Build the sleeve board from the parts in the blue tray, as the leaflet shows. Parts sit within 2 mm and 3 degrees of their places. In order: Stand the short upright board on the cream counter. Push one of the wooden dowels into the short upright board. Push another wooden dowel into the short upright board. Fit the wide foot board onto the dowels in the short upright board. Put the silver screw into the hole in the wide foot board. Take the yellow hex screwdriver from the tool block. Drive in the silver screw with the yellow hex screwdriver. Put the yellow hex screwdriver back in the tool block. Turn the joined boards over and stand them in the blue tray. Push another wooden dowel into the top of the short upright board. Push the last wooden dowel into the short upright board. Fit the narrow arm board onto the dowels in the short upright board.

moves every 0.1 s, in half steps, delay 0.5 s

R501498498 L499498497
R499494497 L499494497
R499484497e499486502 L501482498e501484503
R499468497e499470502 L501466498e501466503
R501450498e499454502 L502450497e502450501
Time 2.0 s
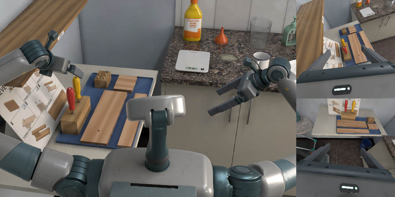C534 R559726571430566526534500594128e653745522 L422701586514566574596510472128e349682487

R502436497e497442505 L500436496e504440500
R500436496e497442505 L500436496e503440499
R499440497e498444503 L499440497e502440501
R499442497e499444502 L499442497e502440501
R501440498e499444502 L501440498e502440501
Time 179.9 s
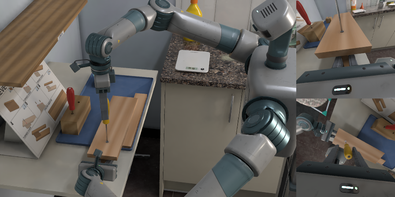C534 R460725553500600501474499597056e510661622 L461779555516541590598500482018e508746433

R503498502499356497500
R503498502499356497500
R502498501499356497500
R502498501500356500500
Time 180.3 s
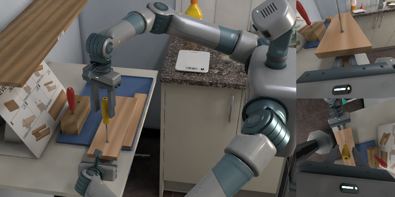C534 R460726554500600501412499547056e509665623 L461779555516541590598500482018e508746433

R502498501500358500500
R503498502500358500500
R503498502501356498500
R503498502501356498500
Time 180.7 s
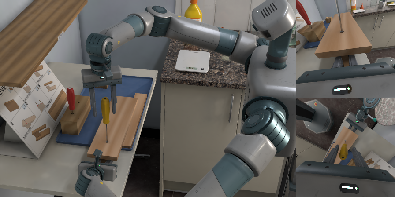C534 R460725554500600501405501468056e508669623 L461779555516541590598500482018e508746433

R502498501501358498500
R503498502500388500500
R503498502500432500500
hold
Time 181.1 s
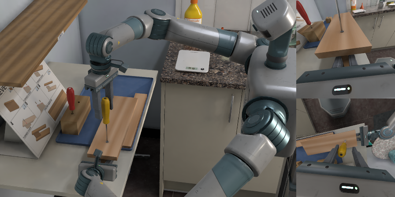C534 R460725554500600501458501409056e507672623 L461779555516541590598500482018e508746433

R502498501500492500460
R502498501500498500460
R502498501500500500460
R503500502500500500490
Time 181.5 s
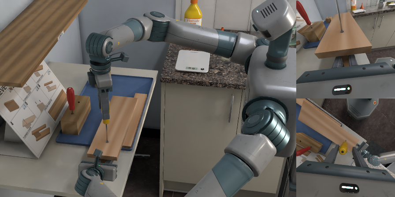C534 R460725554500600501534501406056e506674623 L461779555516541590598500482018e508746433

R503498502500502500490
R503500502500532500490
R503502502500574500500
R502502504500614500500e502488497
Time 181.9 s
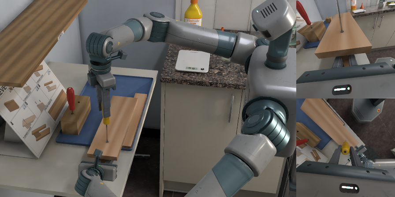C534 R460725553500600501546501411027e506674623 L461779555516541590598500482018e508746433

R503502502499636502500
R503502502499644502500
R503502502499646502500
R502502501499648502500
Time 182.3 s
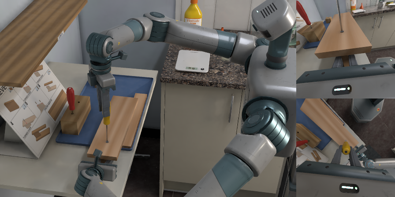C534 R460725553500600501540501408027e506674623 L461779555517540590598500481018e508746433

R502502501499648502500
R502502501498648503500
R502504501498648503500
R502504501498648503500
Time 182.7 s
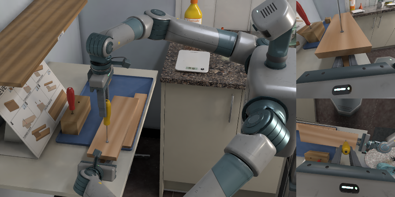C534 R460725554500600502481502402027e507672623 L461779555518540590598500480018e508746434

R500504500500646504500
R500504500500646504500
R500504500500648504500e505478496
R500504500502648504500
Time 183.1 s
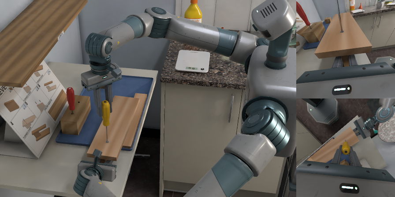C534 R460725554501600502412502453027e508669622 L461779555518540590598501480018e508746434

R500504500502648504500
R500504500502648504500
R500504500501648503500
R500504500501648503500
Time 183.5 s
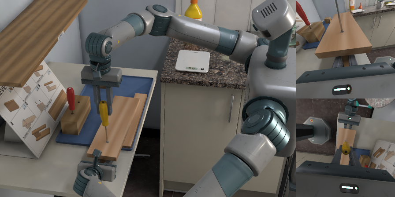C534 R461725554501600501404501529027e508667623 L461780555518541589598500480018e508746434

R499504502501648503500
R499504502501648503500
R499504502501646503500
R501504503501616503500
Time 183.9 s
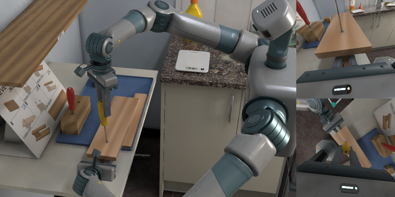C534 R461726554500600501453499588027e510663623 L461780555519541589598499480018e507746434

R501504503501574503500
R501504503499538502490
R501504505500520500490
R501504505500512500490
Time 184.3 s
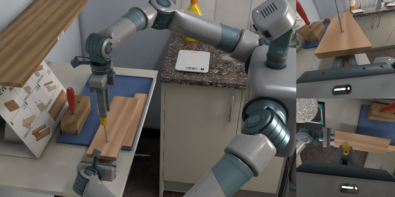C534 R461726553501600501530499596027e511659622 L461780555519541589598499480018e508746434

hold
hold
hold
R501504503500508500531
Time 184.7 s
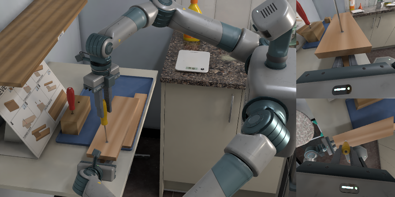C534 R460726553500600501562499578029e512657621 L461780555519541589598499480018e507746434

hold
hold
hold
hold
hold
